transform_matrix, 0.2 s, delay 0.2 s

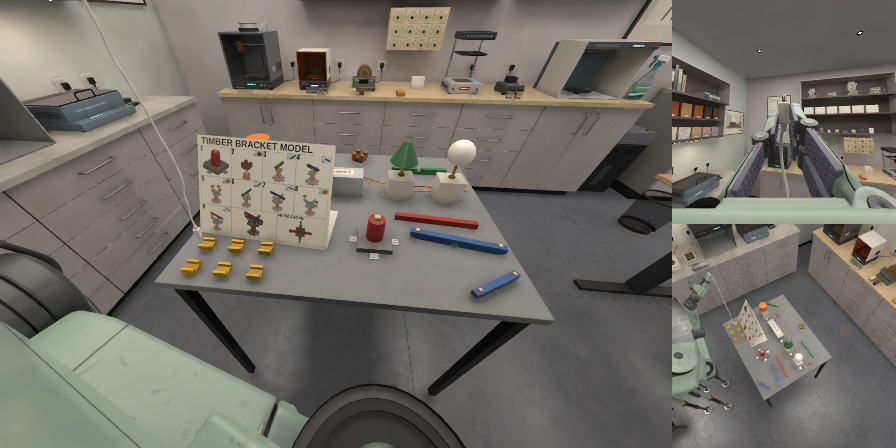R 448 489 762, 74 48 48, 55 -84 0, 13. Base. Camera 232 34 483, 67 31 -67, 41 -91 0
matrix: -0.398 0.548 0.736 0.448 -0.264 -0.837 0.480 0.489 0.879 -0.003 0.478 0.762; gripper: 0.013
base: 0.000 0.000 0.000

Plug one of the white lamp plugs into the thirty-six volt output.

matrix: -0.413 0.594 0.690 0.449 -0.302 -0.804 0.512 0.489 0.859 0.003 0.512 0.791; gripper: 0.000
